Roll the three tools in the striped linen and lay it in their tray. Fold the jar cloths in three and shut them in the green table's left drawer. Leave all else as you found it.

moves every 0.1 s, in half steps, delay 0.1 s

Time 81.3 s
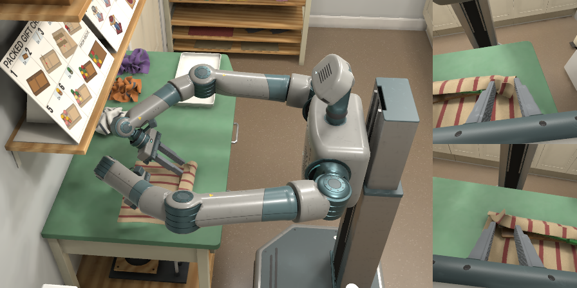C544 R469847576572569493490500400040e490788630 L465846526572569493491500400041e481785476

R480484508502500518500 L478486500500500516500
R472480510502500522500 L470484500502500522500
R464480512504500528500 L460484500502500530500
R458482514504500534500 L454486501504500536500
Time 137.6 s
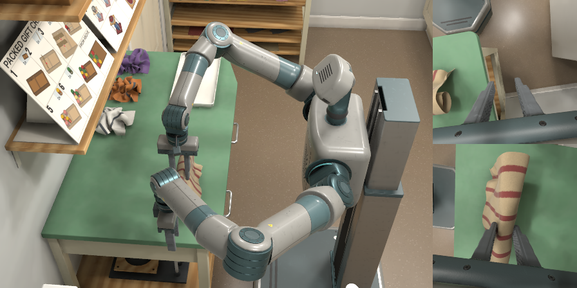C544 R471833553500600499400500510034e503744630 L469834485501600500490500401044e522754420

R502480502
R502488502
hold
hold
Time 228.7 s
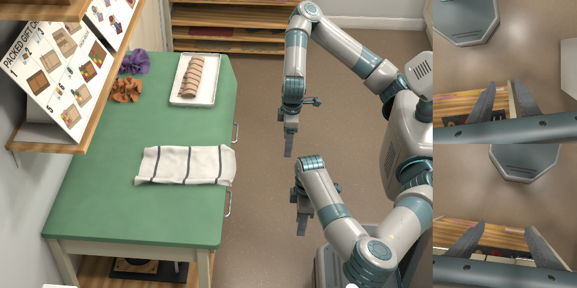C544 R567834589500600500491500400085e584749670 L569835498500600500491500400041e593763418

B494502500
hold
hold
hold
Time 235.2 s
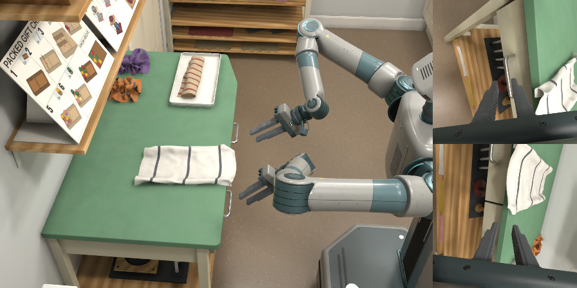C544 R536843614418557507443418505031e594777689 L525867556429571506430429507029e555775482

L490502503
L490502503500498500500
L490504503
L488504503
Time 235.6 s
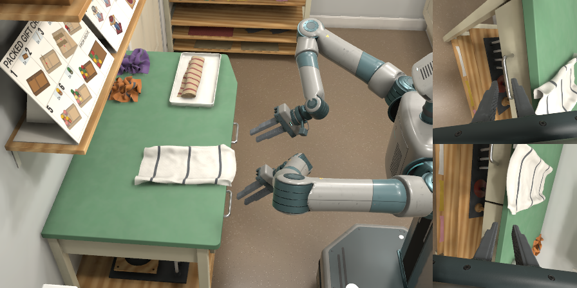C544 R536843614418557507443418505031e594777689 L523868556430571505430429507029e555775482

L488504501
L490502501
L490504501
L490506501
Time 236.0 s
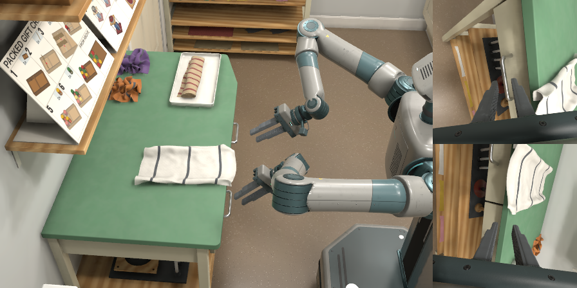C544 R536843614418557507443418505031e594777689 L521869557430571505429429506029e555776483

L492508501
L492506501
L492506501
L492506499
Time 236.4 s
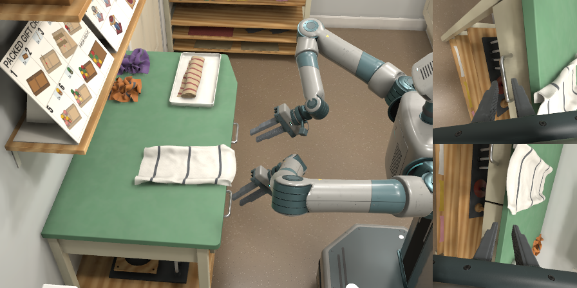C544 R536843614418557507443418505031e594777689 L519870557430571505430429506029e555777483

L492508499
L492508499
L492508501e498504504
L492508501
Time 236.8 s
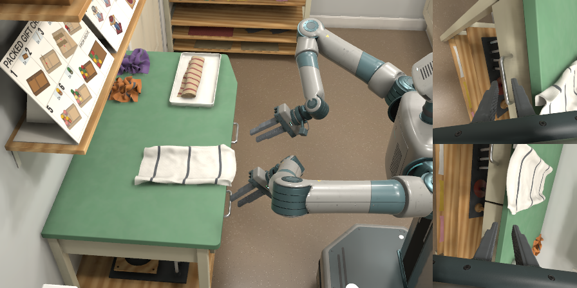C544 R536843614418557507443418505031e594777689 L517872557430571505429429506029e554779483

L492506499
L492508499
L492508499
L492508499
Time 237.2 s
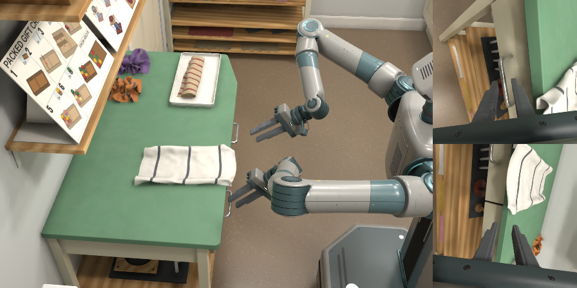C544 R536843614418557507443418505031e594777689 L515874557430571505430429506029e554779483

L492508499
L492508499
L492508501
L492506501
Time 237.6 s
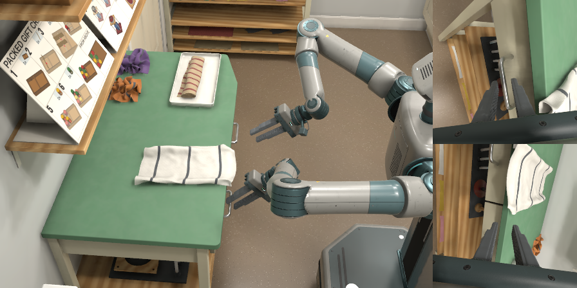C544 R536843614418557507443418505031e594777689 L513876557430571505429429506029e554781483

L492506501
L492508499
L492508499
L494506499
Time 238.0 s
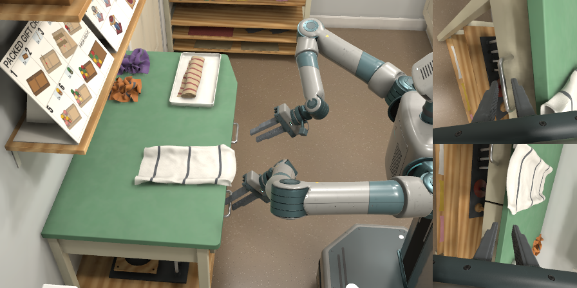C544 R536843614418557507443418505031e594777689 L511877558430571505430429506029e554782484

hold
hold
L502498500
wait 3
L502498498502498500492
hold
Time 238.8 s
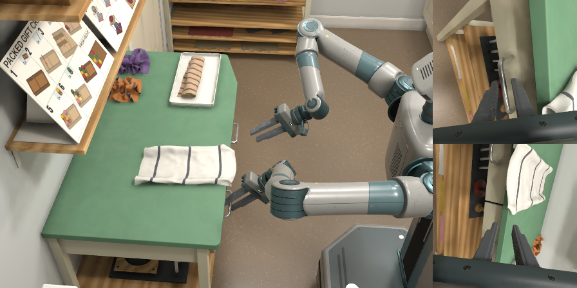C544 R536843614418557507443418505031e594777689 L511878558430571505430429506029e554783484

L502498498500500500492
hold
L500496500500500500495
hold
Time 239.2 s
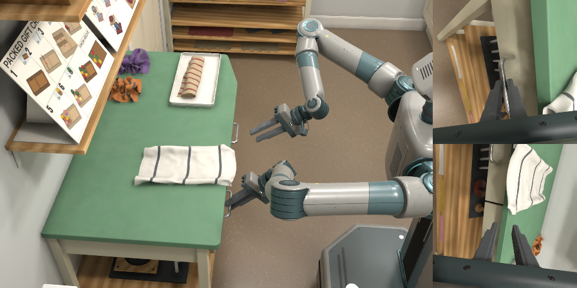C544 R536843614418557507443418505031e594777689 L511878558430571505429430506013e554783484

L500496500500500500495
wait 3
L506496499
L512496499
L522496498
R502498498 L532496497
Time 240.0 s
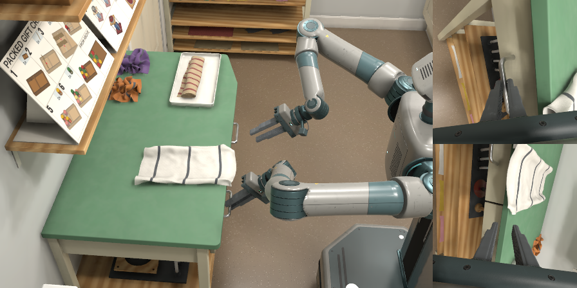C544 R536843614418557507443418505031e594777689 L511878558430571505429430505012e554783484

L540496497
L546496496
L548496496
L550496496
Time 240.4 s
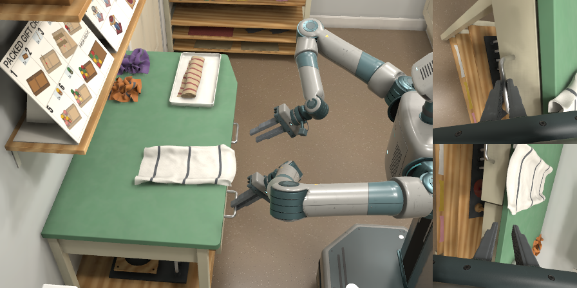C544 R536843614418557507443418505031e593777689 L517878557430571505429430505012e554784483

L548496496
L548496496
L548496498
L548496498
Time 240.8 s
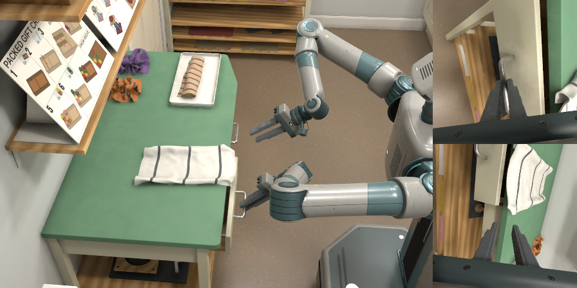C544 R536843614418557507443418505031e593777689 L525878556430571505429429505012e553785484

L550496498
L550496498
L548496498
L548496498
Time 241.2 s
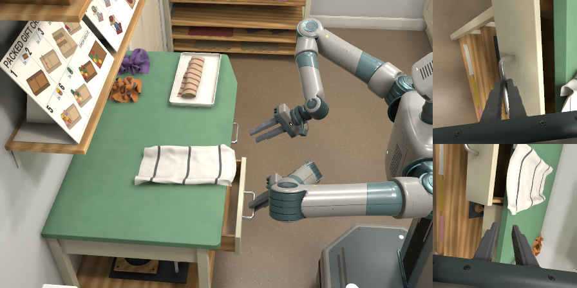C544 R536843614418557507443418505031e593777689 L534878556430571505429429505012e553787485

L548496498
L550496498
L550496498
L550496498
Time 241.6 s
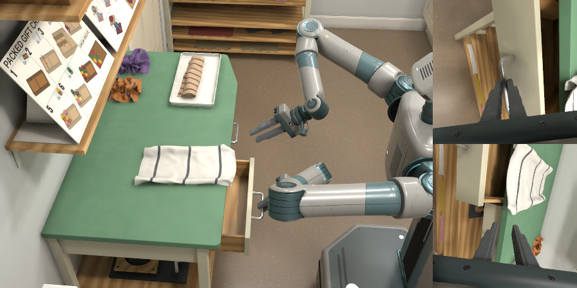C544 R536843614418557507443418505031e593777689 L542878555430571505429429505012e553789488

L548496498
L548496498
L544496500
L538496501
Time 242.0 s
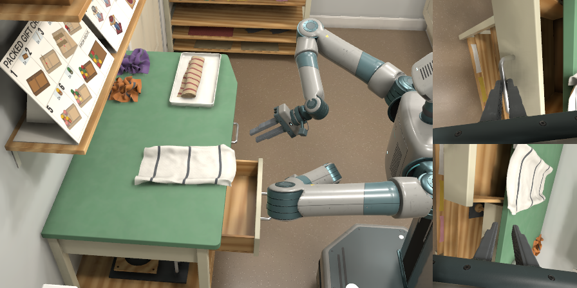C544 R536843614418557507443418505031e593777689 L550878554430571505429429505012e552792491

L528496502
L522496502
hold
hold
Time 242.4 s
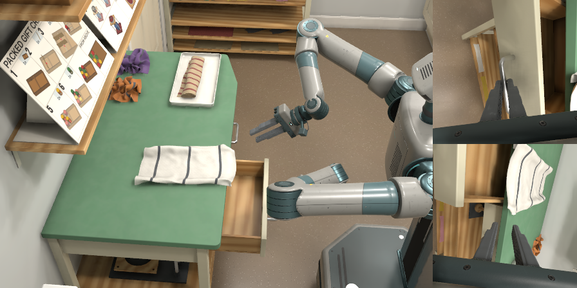C544 R536843613418557507443418505031e593777689 L555878554430571505429429505012e552795493

hold
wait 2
R502500500e496498496 Le500496500
Re496496498
Re492494495 Le500492502
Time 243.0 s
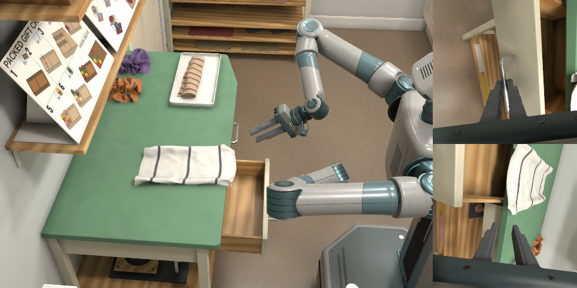C544 R536843614418557507443418505031e593777689 L555878554430571505429430505012e552795494

Re492494495 L504498504e500492504
Re490490495 Le500490504
Re490492495 Le501490506
Re490490495 Le502488504
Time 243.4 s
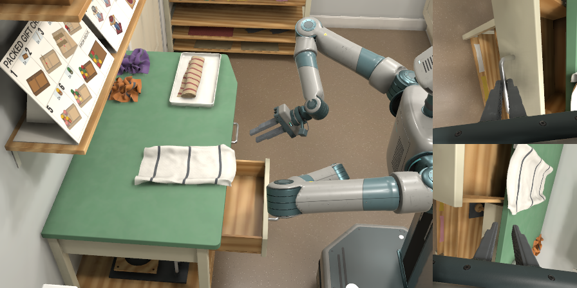C544 R536843614418557507443418505031e592775688 L555878554430571505429430505012e552794494

Re492492495 Le502488504
Re492490495 L504496504e502488504
R502498500e494490497 Le502488504
Re496492496 Le502488504
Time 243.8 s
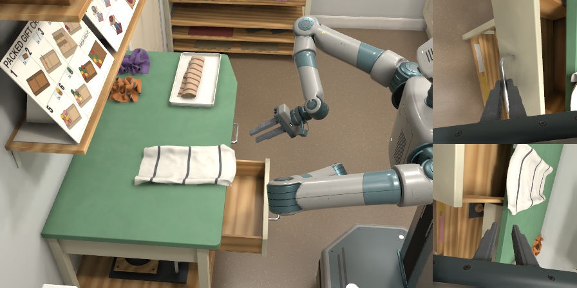C544 R536843614418557507443418505031e590773687 L555878554430571505429429505012e553792495

hold
R504496500e498496498 L504494504e500492502
Le500494500
hold
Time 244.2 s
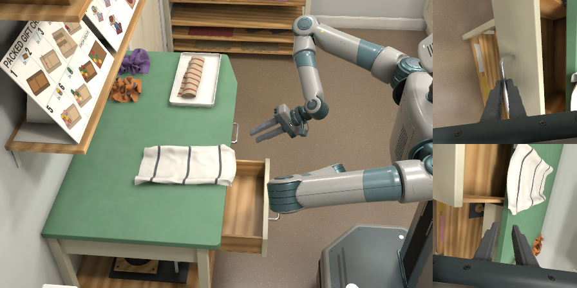C544 R536843614418557507443418505031e590772687 L555878554430571505429430505012e553791495

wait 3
L506496503
L508496503
L512494503
L514494503
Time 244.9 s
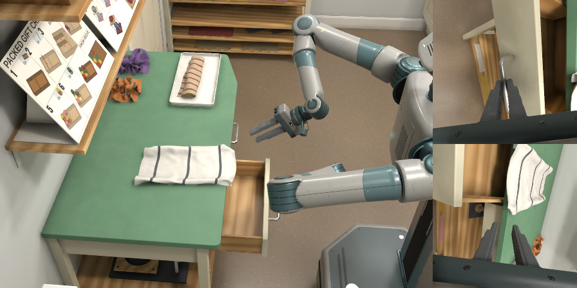C544 R536843614418557507443418505031e590772687 L556878554430571505429430505012e553791495

L516494503
L518494502
L518494502
L518494502
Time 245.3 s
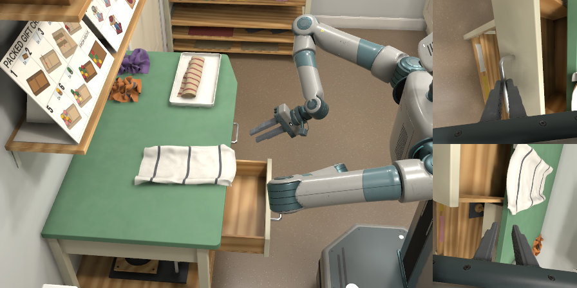C544 R536843614418557507443418505031e590772687 L558878553430571505429430505012e554792496

L518494502
L518494502
L518494502
L518494502
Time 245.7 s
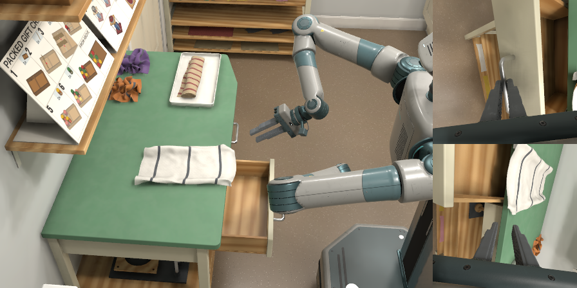C544 R536843614418557507443418505031e590772687 L560878553430571505429430505012e554793497

L518494502
L518494502
L516494501
L518494500
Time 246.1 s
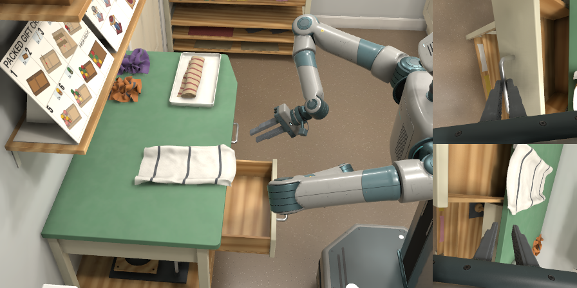C544 R536843614418557507443418505031e590772687 L563878553430571505429430505012e554795498

L518494500
L518494500
L518494502
L518494500
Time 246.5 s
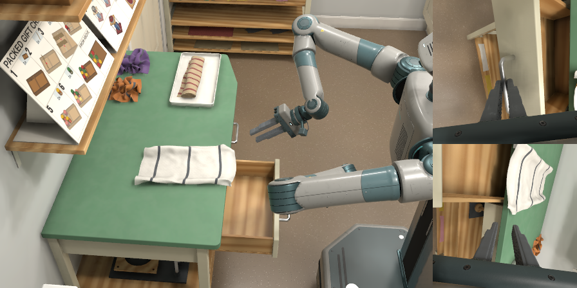C544 R536843614418557507443418505031e590772687 L565878553430571505429430505012e554797499

L518494500
L518494500
L518494500
L518494500
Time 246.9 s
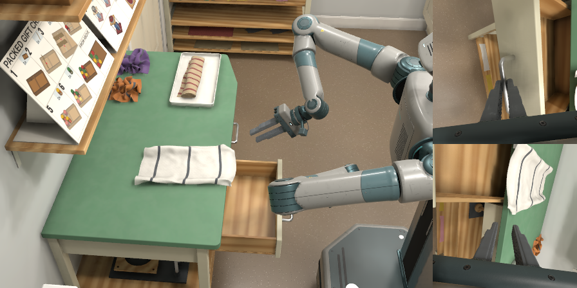C544 R536843614418557507443418505031e590772687 L568878553430571505429430505012e555798500

L518494500
L518494500
L518494500
L518494500
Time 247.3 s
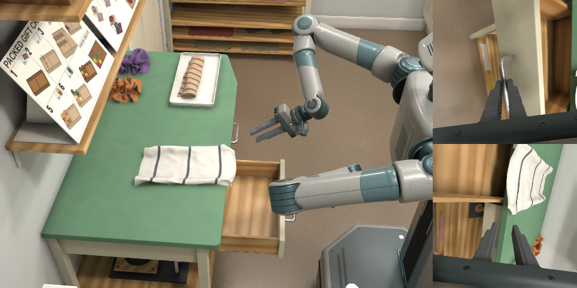C544 R536843614418557507443418505031e590772687 L570878552430571505429430505012e555800501

L518494500
L518494500
L518494500
L518494500
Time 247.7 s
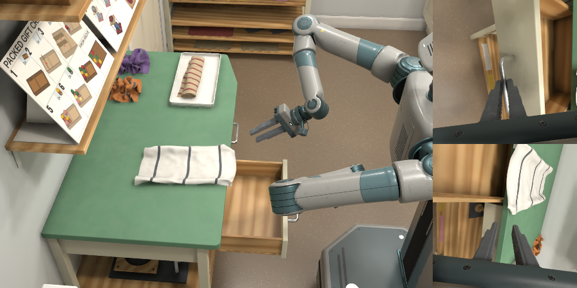C544 R536843614418557507443418505031e590772687 L572878552430571505429430505012e556802503

L518494500502502500500
L518494500
L518494500
L518494500
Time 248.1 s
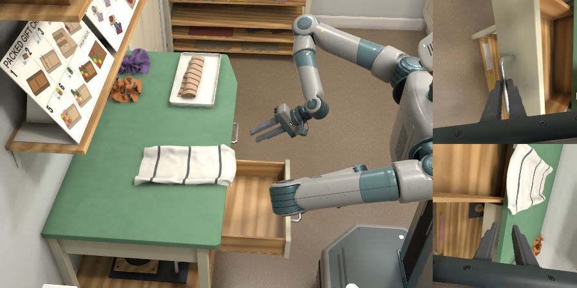C544 R536843614418557507443418505031e590772687 L575878552430571505429430505012e556804504

L518494500
L518494500
L518494500
L518494500
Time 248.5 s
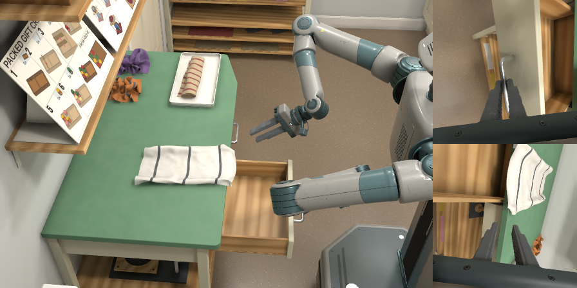C544 R536843614418557507443418505031e590772687 L577878552430571505429430505012e557806505

L520494500
L520494500
L518494500
L516494501
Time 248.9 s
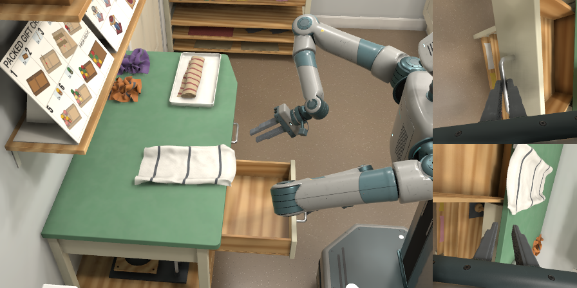C544 R536843614418557507443418505031e590772687 L580878551430571505429430505012e558808507

L518494500
L518494500
L518494500
L518494498
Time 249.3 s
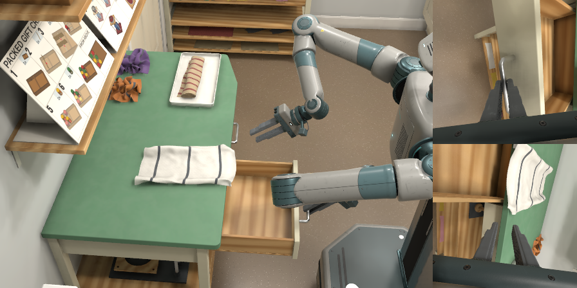C544 R536843614418557507443418505031e590772687 L582878551430571505429430505012e558805513

L518494498
L518494498
L518494498
L518494498
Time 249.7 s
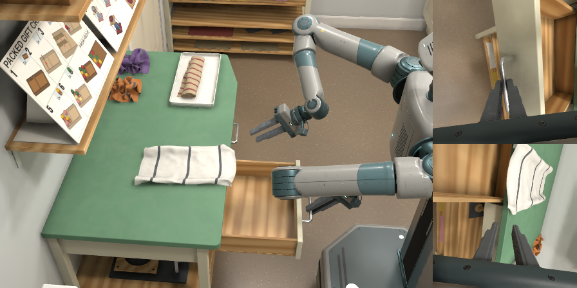C544 R536843614418557507443418505031e590772687 L585878551430571505429430505012e558803519

L518494498
L518494498
L516496499
L514496501e508468551
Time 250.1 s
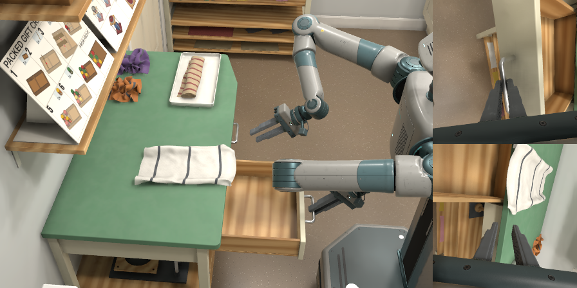C544 R536843614418557507443418505031e590772687 L587878551430571505429430505012e559801525

hold
hold
hold
hold
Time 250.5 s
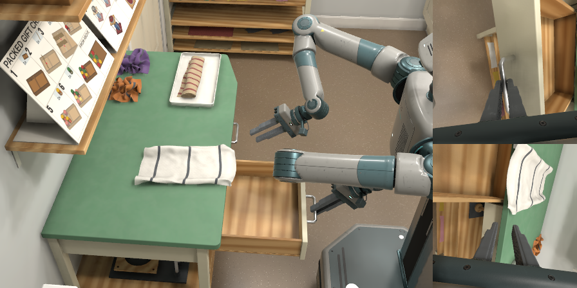C544 R536843614418557507443418505031e590772687 L588878551430571505429430505012e560798531

L502498498
hold
hold
hold
L502498498500500500516
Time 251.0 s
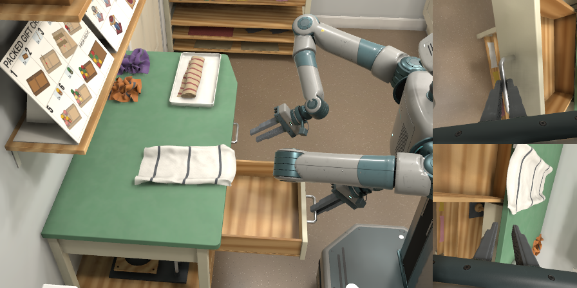C544 R536843614418557507443418505031e590772687 L588878551430571506429430505012e560798531

hold
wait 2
L502500500
R500494500500502498500 L502500500500500498500
R500492504 L502500502499500494500
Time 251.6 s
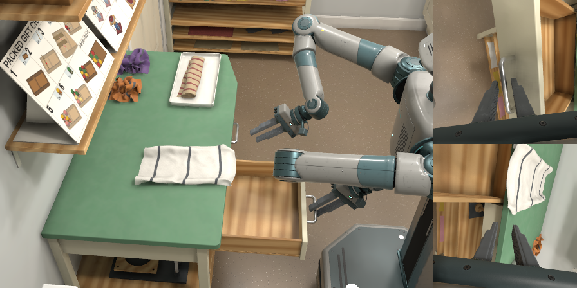C544 R536843614418557507443418505031e590772687 L588878551430571505429430505028e560797531

R499488506500500496500 L502500502499500488500
R499486510500498496500 L502502502499500484500
R497482512499498494500 L502502500498500476500
R497480514499498492500 L502500498497500468500
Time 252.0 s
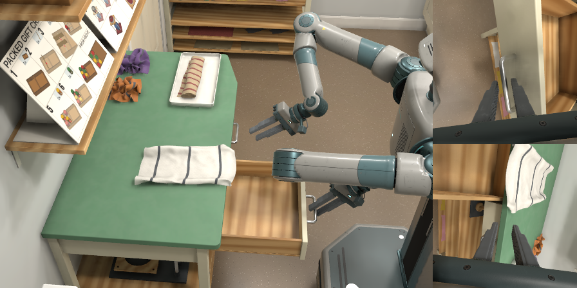C544 R535841615420559507441419505031e591770688 L589879551435575505425434506028e559794528

R497478514499500492500 L506496497497500460500
R497476516499500492500 L510492497496500458500
R498474520499498492500 L512484499498500458500e483416415
R496468526499498492500 L514468505499500460500
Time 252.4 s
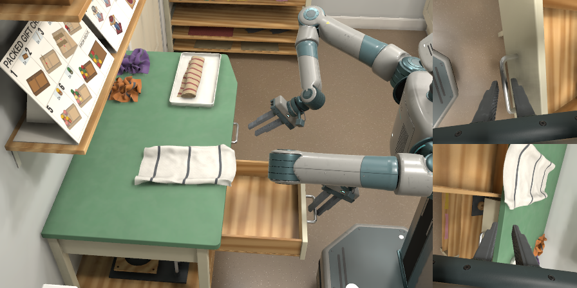C544 R535838618423563506437422505031e595765692 L589879551453588502412453507028e554783515

R495460537499500492500 L519446510499500464500
R496454545499500490500e551454534 L517430517499500468500
R496450549499500490500 L508422521500500474500
R498450550501500490500 L490422525500500480500
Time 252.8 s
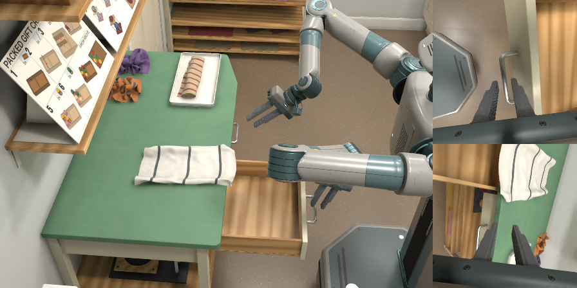C544 R534832625426567505433426505031e603758698 L592871553474597501404474508028e553766504

R500452550501500490500 L472428524499500490500
R500454548499500490500 L454434520500500502500
R502458546499500492500 L437444515502500518500
R504462542499500492500 L425452510502500528500
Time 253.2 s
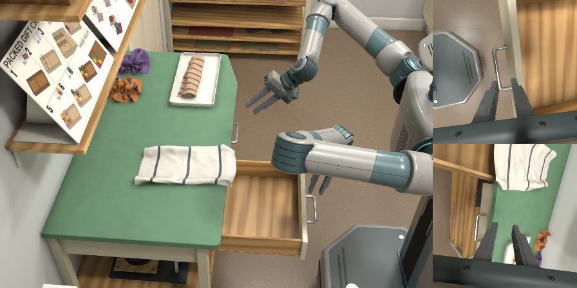C544 R533823634431572505428430505031e614752705 L588858557481598501402481508028e555751498

R503464538 L416460505503500536500e513462507
R503466536499500494500e535484513 L414466503503500540500
R503468532499500494500 L414470501504502542500
R505470532499502494500 L416472503504500544500
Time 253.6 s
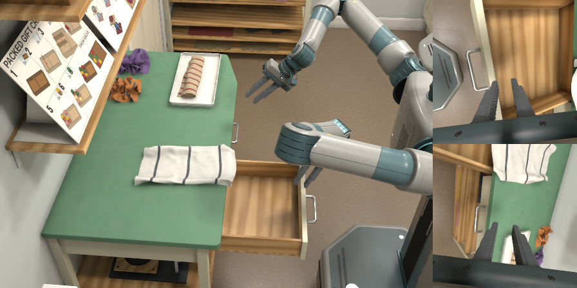C544 R533817641434575504426434506031e622749709 L573850559463593502408463507028e557743499

R505474530501502494500 L418478501504500544500
R505474530501500494500 L420484503504500544500
R502476528 L422490501504500544500
R504476524500500496500 L426494500504500544500e493528533
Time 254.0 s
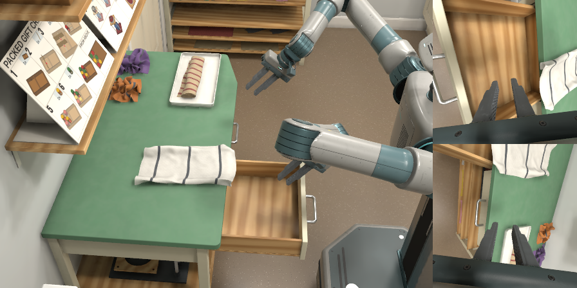C544 R534813648437577505423437506031e628748711 L558846560440580505421440507028e557743502

R504478522500500496500 L430498498504500542500e495532537
R504478522500500496500 L432500498504500542500
R504480522500500496500 L432500498504500544500
R504480522499500494500 L436500499504500542500
